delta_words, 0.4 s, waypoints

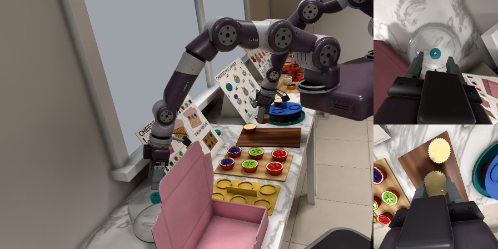R 253 586 1308, -22 96 15, 56 1 83, 49. L -193 515 808, -33 94 -9, -24 0 97, 60. Base. Camera 686, -7 39 92, 98 17 0

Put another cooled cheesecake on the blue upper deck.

R right 9 up 18 away 46 tipaway 1 cw 18 close 1 L right 0 B500500500
